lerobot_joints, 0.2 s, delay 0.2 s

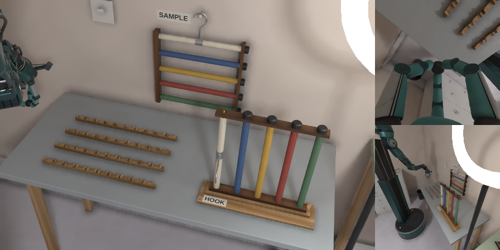R joints -74 30 59 -19 -52 -149, 255 496 880, 0 0 -100, -65 -76 0, 19, tips 0 -17 151, 16 9 151, -15 9 151. Torso joints 799. Base. Camera -9 -744 1759, 47 61 -64, 80 -59 2
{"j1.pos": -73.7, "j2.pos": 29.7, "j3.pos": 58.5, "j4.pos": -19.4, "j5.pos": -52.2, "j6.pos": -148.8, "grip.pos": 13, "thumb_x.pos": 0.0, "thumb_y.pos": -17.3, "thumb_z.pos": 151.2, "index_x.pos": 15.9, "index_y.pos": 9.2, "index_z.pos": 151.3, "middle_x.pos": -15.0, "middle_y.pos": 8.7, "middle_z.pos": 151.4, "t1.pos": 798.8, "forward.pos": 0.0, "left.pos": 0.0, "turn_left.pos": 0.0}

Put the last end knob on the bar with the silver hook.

{"j1.pos": -73.7, "j2.pos": 30.0, "j3.pos": 56.3, "j4.pos": -19.9, "j5.pos": -50.4, "j6.pos": -148.0, "grip.pos": 3, "thumb_x.pos": 0.0, "thumb_y.pos": -4.1, "thumb_z.pos": 144.5, "index_x.pos": -2.1, "index_y.pos": -1.2, "index_z.pos": 140.4, "middle_x.pos": 2.8, "middle_y.pos": -1.6, "middle_z.pos": 140.5, "t1.pos": 819.7, "forward.pos": -0.1, "left.pos": 0.0, "turn_left.pos": 0.0}
